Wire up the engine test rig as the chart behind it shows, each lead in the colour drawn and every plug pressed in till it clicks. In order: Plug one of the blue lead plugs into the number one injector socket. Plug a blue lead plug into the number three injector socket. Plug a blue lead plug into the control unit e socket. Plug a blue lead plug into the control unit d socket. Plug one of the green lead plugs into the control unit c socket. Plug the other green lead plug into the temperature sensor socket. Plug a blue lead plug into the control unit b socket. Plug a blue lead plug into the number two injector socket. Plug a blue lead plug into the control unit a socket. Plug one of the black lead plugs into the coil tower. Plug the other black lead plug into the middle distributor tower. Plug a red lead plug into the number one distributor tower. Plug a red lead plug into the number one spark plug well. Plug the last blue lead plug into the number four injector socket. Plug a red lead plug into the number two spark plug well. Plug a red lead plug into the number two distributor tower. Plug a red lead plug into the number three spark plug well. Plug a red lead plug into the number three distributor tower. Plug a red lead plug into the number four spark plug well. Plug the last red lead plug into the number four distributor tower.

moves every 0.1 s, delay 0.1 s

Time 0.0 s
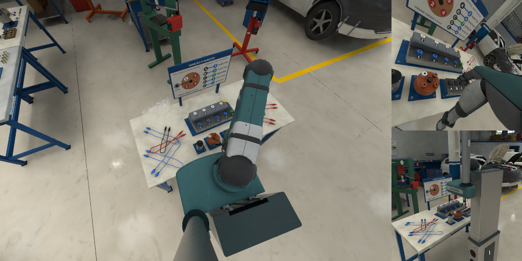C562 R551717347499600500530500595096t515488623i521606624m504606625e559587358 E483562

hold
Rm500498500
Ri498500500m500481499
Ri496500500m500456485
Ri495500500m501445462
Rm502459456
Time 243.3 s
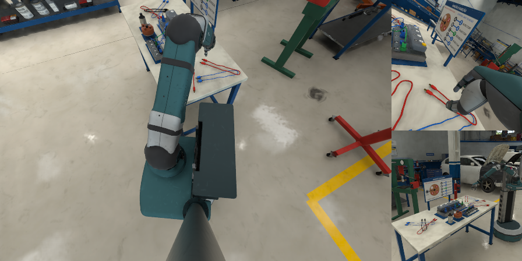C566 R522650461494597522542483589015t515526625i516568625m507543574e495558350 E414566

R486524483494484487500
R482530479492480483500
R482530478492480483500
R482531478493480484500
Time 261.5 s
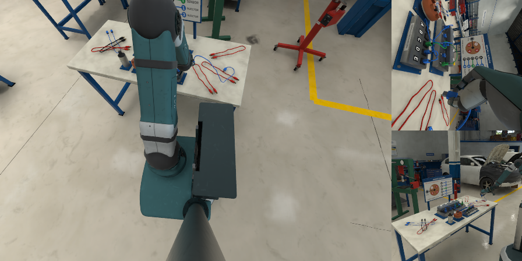C566 R499647435549576542453482587004t515534624i516562625m507545563e483540334 E414566

B508499493
B515499489
B521499488
B527499486
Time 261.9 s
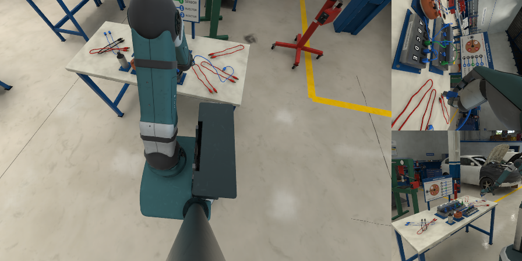C566 R498647435549576542453482587004t515534624i516562625m507545563e483540334 E414566

B533499484
B539499480
B544499477
B549499474
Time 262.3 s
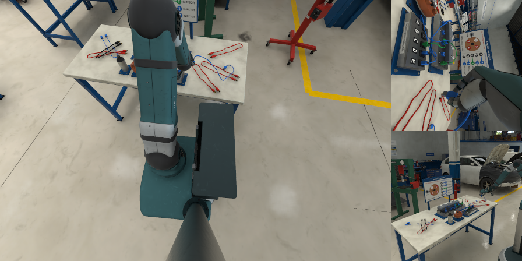C566 R498647435549576542453482587004t515534624i516562625m507545563e484540334 E414566

R501499500 B554499471
B558498467
B562498464
B566498462
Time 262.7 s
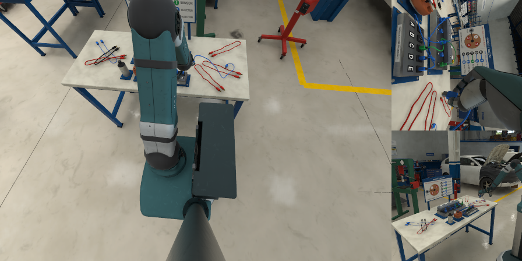C566 R498647435549576542453482587004t515534624i516562625m507545563e482540334 E414566

B569498460
B571498457
B574497455
Rt500511497i502488496 B576497453
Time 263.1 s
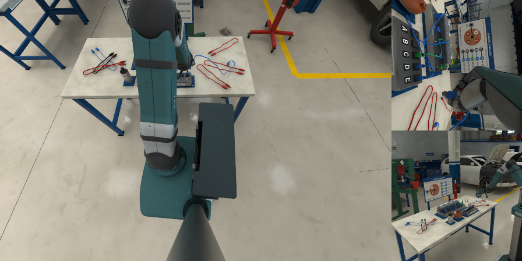C566 R498647435549576542453482587004t515534624i516562625m507545563e485540334 E414566

B577497453
B578497453
B578497452
B578497451
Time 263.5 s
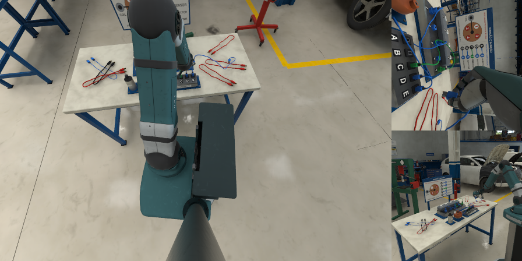C566 R498647435549576542453482587005t514533625i516561625m507545563e482540334 E414566

B578497451
B576497452
Rt502512496 B575497453
B572497455
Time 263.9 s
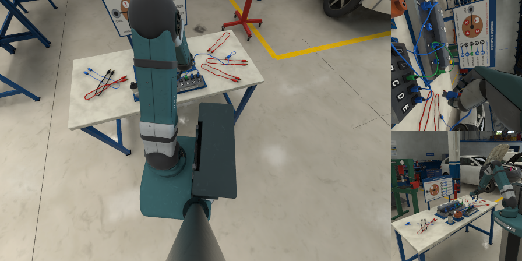C566 R499647435549576542453482587005t514533625i516561625m507545563e485540334 E414566

B571497456
B567497458
B563497461
B559498464
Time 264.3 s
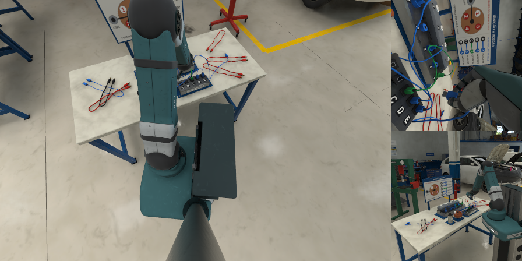C566 R499647435549576542453482587004t514534624i516561625m507545563e483540334 E414566

B555498467
B551498469
B546498472
B541499476
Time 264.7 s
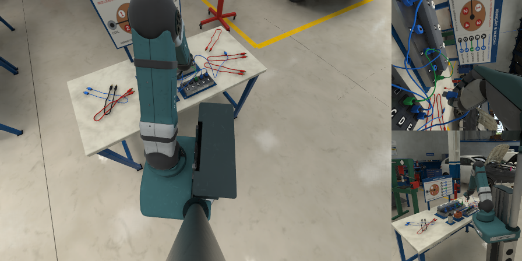C566 R499647435549576542453482587004t514534624i516561625m507545563e483540334 E414566

B535499480
B529499483
R500500500 B523499487
B517499491
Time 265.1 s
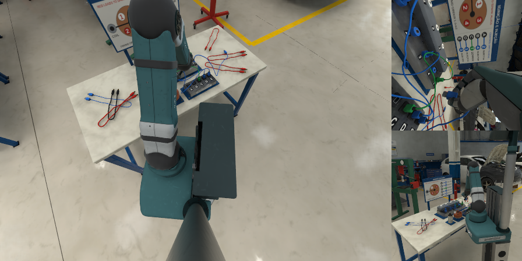C566 R499647435549576542453482587004t514534624i516561625m507545563e482540334 E414566

B511499494
hold
R501500500
hold
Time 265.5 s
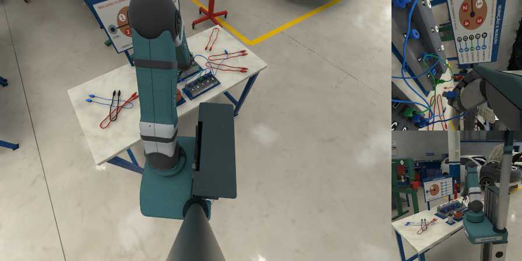C566 R498647435549576542453482587004t514534624i516561625m507545563e482540334 E414566

hold
hold
hold
hold
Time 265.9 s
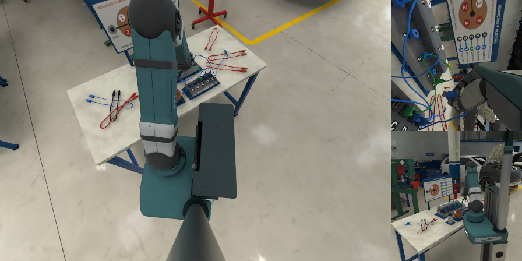C566 R498647435549576542453482587004t514534624i516561625m507545563e482540334 E414566

hold
hold
hold
hold
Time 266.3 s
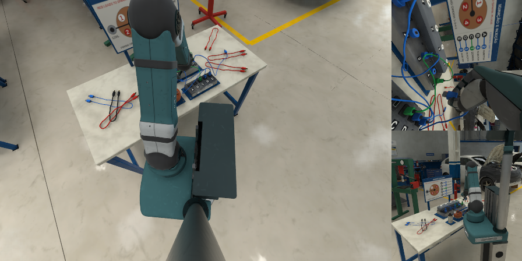C566 R498647435549576542453482587004t514534624i516561625m507545563e482540334 E414566

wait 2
Rt503512497
E507493
E529473
E557447
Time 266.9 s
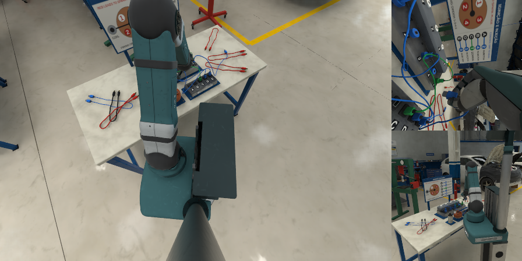C565 R501647434549576541454482587005t516533625i516561625m507545563e483541334 E415565

E578428
E577428
E554449
hold
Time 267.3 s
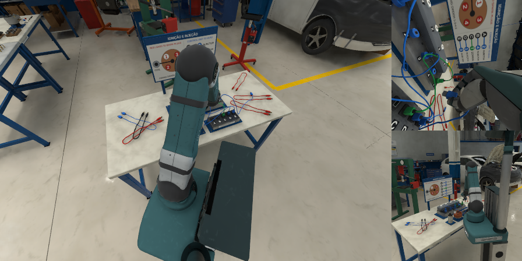C550 R556651422559576526481482597005t516533625i516561625m507545563e511544331 E432550

hold
hold
Rt500513496i501489497
hold
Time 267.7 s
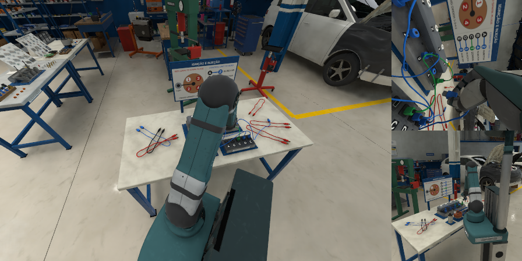C546 R567652417561576522487482598005t516533625i516561625m507545563e517545329 E435546

hold
hold
hold
hold
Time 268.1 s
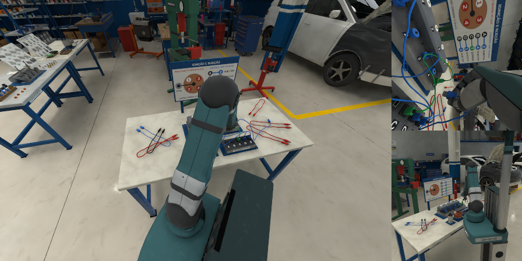C546 R568652417561576522487482598004t515534625i515562625m507545563e517545329 E435546

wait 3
R497514491498497496500
R495528481496495492500
R493536476495494490500i502487496
R494536477494494490500t501512496i502488496
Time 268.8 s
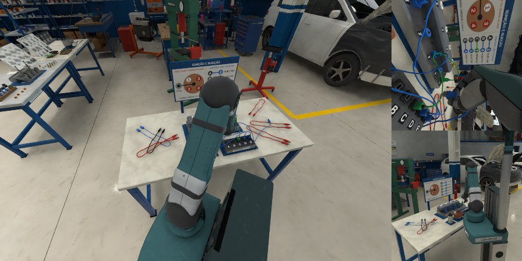C546 R566660412566572522480488597004t515534625i515561625m507545563e519547332 E435546

R494537478494494490500
R495536482496495492500
R497532488497497495500
R499527494
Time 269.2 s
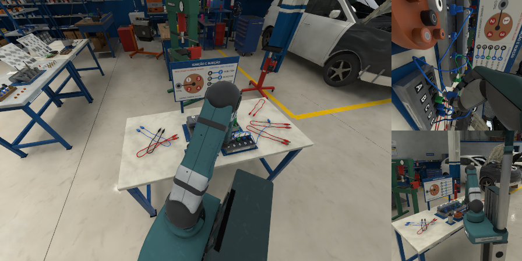C546 R564675404572566523473497596004t515533624i516561625m507545563e523555339 E435546

R500520498
R500515499500500499500
R500512500
R500510501
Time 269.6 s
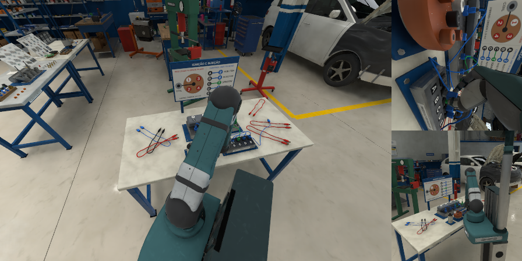C546 R564681404573565523472498596004t515533624i516561625m507545563e525560344 E435546

R498506507500499500500
R496502514500498500500
R495500517500498500500
R495500517500498500500
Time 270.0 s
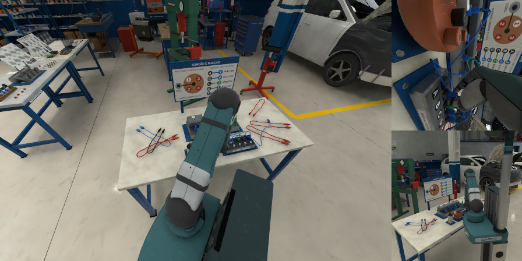C546 R563683408572565524470498595004t515533624i516561625m507545563e525562346 E435546

R495500517500498500500
R495499517500498500500
R496495514500498500500
R497490510
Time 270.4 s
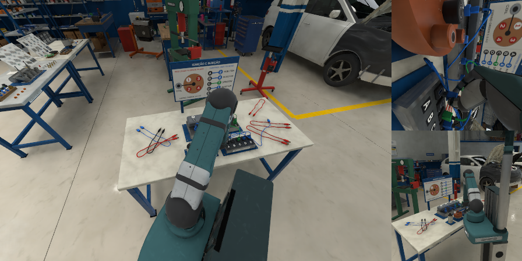C546 R562683415571565526467498594004t515533624i516561625m507545563e523563347 E435546

R500487503
R503487497501501501500
R508491493501503502500
R512496491501504502500
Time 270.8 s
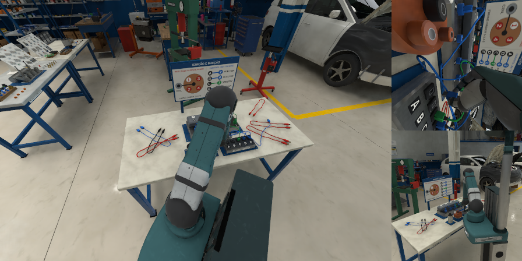C546 R563678415571566526469496595004t515533624i516561625m507545563e523560345 E435546

R515500490500504502500
R515501491501504501500
R510500494501503501500
R504500497
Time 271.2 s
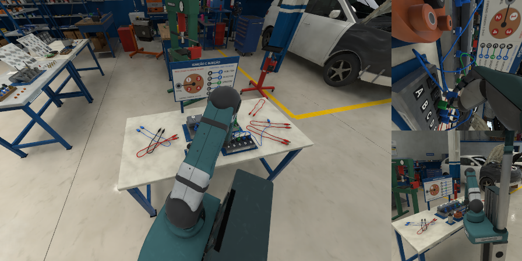C546 R568678411571567523474495596004t515533624i516561625m507545563e525560343 E435546

hold
hold
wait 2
R500504500501501501500
R500508500502502502500
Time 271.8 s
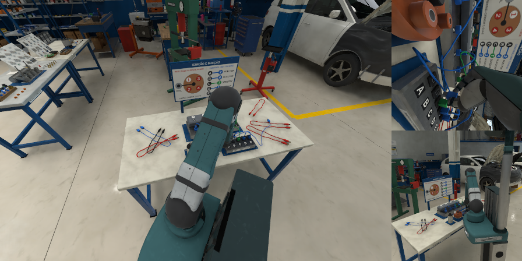C546 R568678411571567522475495597004t515533624i516561625m507545563e525559343 E435546

R500509500
R500507500
R499505499
R499504499
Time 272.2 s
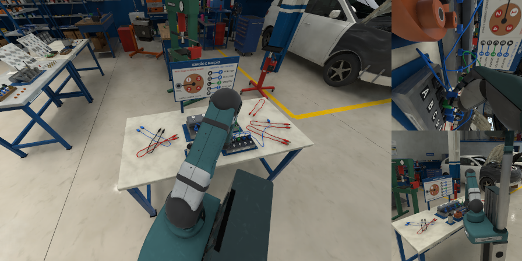C546 R568681411570568522476493597004t515533624i516561625m507545563e526562345 E435546

R500504500
R500504501500500501500
R501503501497500502500
R501501501496500503500
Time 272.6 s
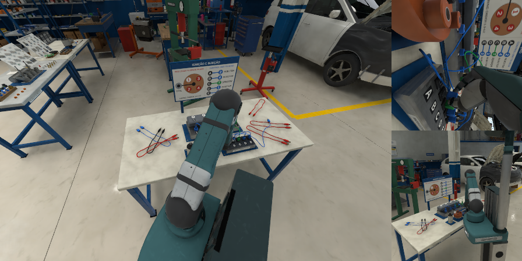C546 R568683411570568522476493597004t514534624i516561625m507545563e527563346 E435546

R501501500500502503500
R500502498505502501500
R499503497506500497500t502513496i502487496
R497504498504497493500t503516495i503485495
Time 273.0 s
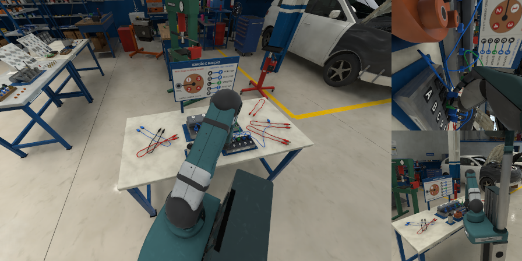C546 R568683411569568523478490597004t514534624i515561625m507545563e527564346 E435546

R497504500498495492500t503519493i503482493
R498503501493495494500t503521492i504479492
R500502501495498499500t503523491i504477490
R501502500499501502500t503525490i504475489
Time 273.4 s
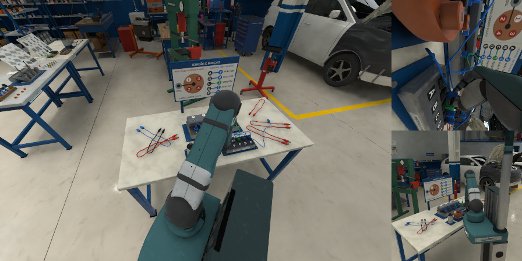C546 R568684411573564524472496596003t514535624i518562625m507545563e527564347 E435546

Ri503474488
Rt503524490
Rt504525490
hold
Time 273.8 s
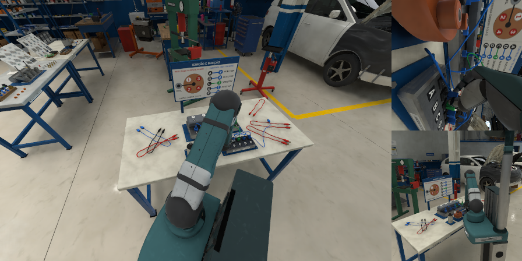C546 R568684411572565523473495596003t514535624i515561625m507545563e527565347 E435546

R500501500499501502500t504523491i504477490
R501500501496503507500t504519493i504481492
R501499501494505511500t504516495i503483494
R501498500495504508500t504514496i503485495
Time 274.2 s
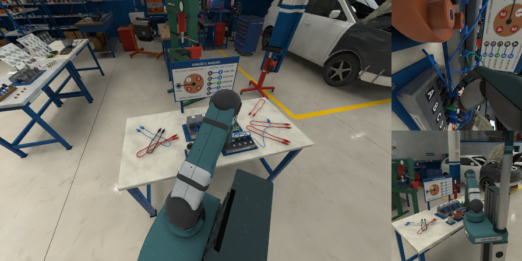C546 R568684411569570519476497597003t514535624i516562625m507545563e527564346 E435546

Rt503511497i501488496
Rt502507498i501493498
R499501500500500500500i501492498
Rt502510497i502490497
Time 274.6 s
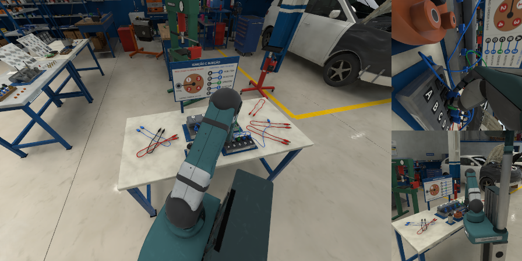C546 R568684411565574516478498598005t515534624i516562625m507545563e526562345 E435546

R500500500t502515495i502485495
Rt503520493i503480493
R500502500t503523491i504477491
R500504499t503517494i503484494
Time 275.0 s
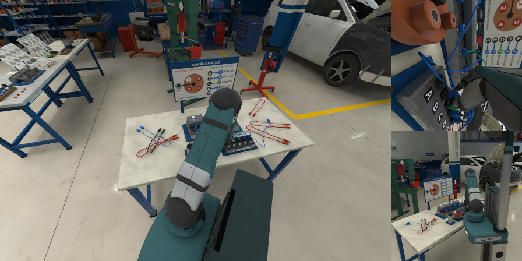C546 R568684411565574516478498598004t515534624i516561625m507545563e526562345 E435546

R499506499t502515495i502485495
R499508498t503518494i502481493
R499509499t504521492i503478491
R500510499t506524490i505475489
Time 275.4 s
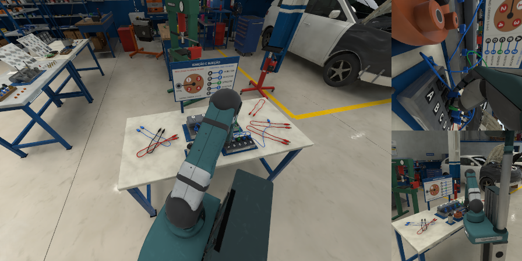C546 R568685411565574516478498598003t513535624i516562625m507545563e526562345 E435546

R500510498t507526489i505473488
R500510498t506531486i506471486
hold
R499508499
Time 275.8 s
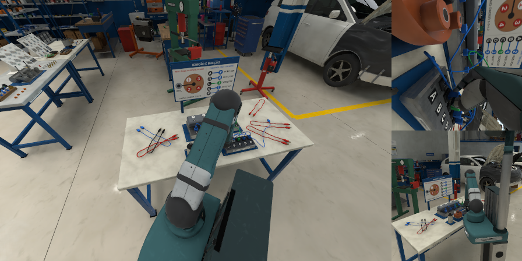C546 R568686411566574517478497598002t512536623i515562625m507545563e527564346 E435546

R500508499i506470486
hold
R500507499t508529487i506471487
R500504500t506521491i504478491m500500502
R500501500500500500500t505505498i502492498m499499507
R500500500t504493501i500503500m499497508
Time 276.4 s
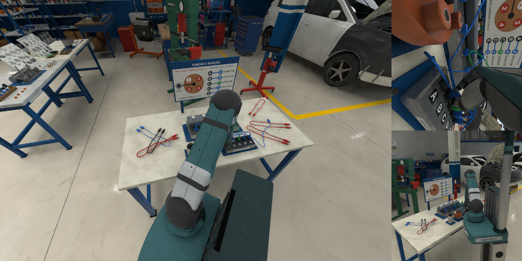C546 R568686411565574517478497598003t512536623i515562625m507544564e527564346 E435546

Rt504492501i500504500m499499508
Rt503492501i499505500
Rt501495500m500501504
R499497500t500499500i500501500m500501502
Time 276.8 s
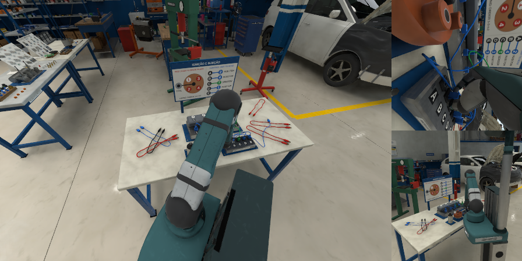C546 R567686411566574517478497598011t516528624i515566625m506543572e527564346 E435546

R497493499i500499500
R493480498500499500500
R490467497500498500500
R489460497
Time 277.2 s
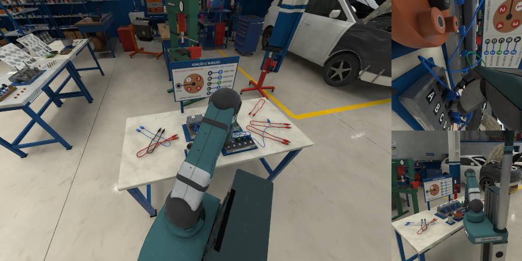C546 R566683410565574517478497597013t516527624i515567625m506543574e525561344 E435546

R491462497500499500500
R495475499
hold
hold
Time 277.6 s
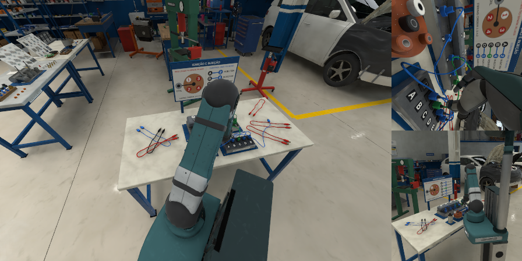C546 R563668410565574519476497597013t516527624i515567625m506543574e519550336 E435546

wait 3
R500500500500500500500
hold
hold
R500481500503505506500t500499500i500501500
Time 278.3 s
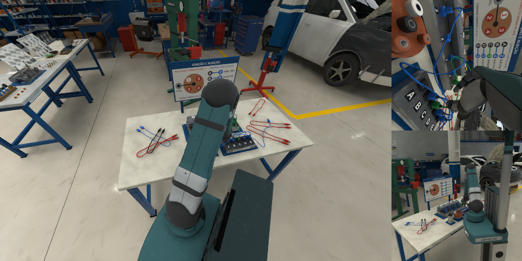C546 R563668409565574518476497597013t516527624i515567625m506543574e519550335 E435546

R501465501506510512500
R502468500508514516500
R502484500509515517500
R502493501509516518500
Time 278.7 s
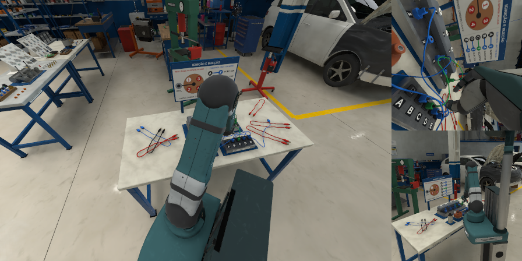C546 R563658410552584516495484599014t516526624i516568625m506543574e517544328 E435546

R502495501509515517500
R502497499506510511500
R501499499
hold
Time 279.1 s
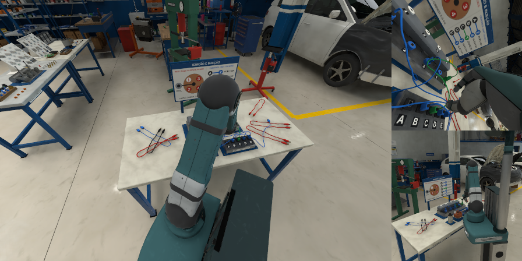C546 R563657410540590517512476596014t516526624i516568625m506543574e517543327 E435546

hold
B500500503
B500500512
B500500524
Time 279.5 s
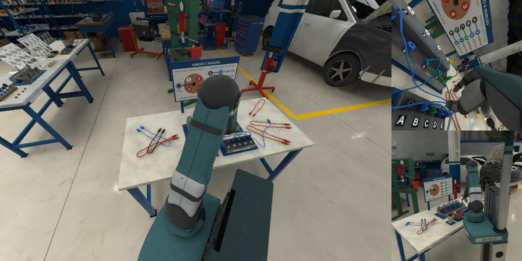C546 R563657410540590517512476596014t516526624i516568625m506543574e517543327 E435546

R499500500 B501500538
B501500550
R499500501 B500500561
B500500568
